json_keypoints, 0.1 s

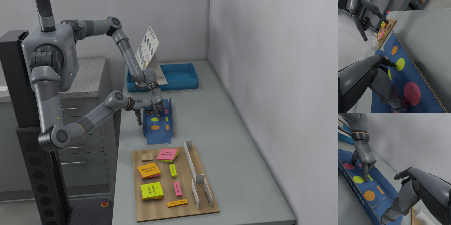R 464 -42 104, 36 15 -92, 85 34 39, 71, tips 17 -13 122, 29 105 124, 6 44 75, -13 40 67. L 521 147 15, 31 1 -95, -7 100 -1, 71, tips 17 12 121, 29 -108 123, 6 -44 75, -13 -40 67. Base. Camera 454 -1511 909, 6 88 -47, 100 -9 -3
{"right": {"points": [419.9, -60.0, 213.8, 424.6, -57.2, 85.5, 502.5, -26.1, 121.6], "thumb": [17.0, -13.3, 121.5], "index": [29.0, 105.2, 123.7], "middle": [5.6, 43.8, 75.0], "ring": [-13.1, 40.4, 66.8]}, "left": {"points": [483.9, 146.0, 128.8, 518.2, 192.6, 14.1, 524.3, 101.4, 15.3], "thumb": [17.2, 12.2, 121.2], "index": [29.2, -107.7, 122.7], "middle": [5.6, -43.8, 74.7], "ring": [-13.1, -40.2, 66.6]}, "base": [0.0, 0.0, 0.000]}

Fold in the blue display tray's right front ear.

{"right": {"points": [406.2, -71.8, 211.3, 420.5, -64.3, 83.9, 495.1, -34.0, 126.7], "thumb": [16.9, -13.4, 121.5], "index": [29.1, 105.4, 124.0], "middle": [5.6, 43.8, 75.2], "ring": [-13.2, 40.4, 66.9]}, "left": {"points": [487.9, 149.1, 112.0, 520.4, 191.1, -2.2, 527.1, 115.0, -2.7], "thumb": [26.2, 7.9, 122.3], "index": [29.2, -105.7, 122.7], "middle": [5.6, -43.7, 74.5], "ring": [-13.0, -39.9, 67.1]}, "base": [0.1, 0.0, 0.000]}
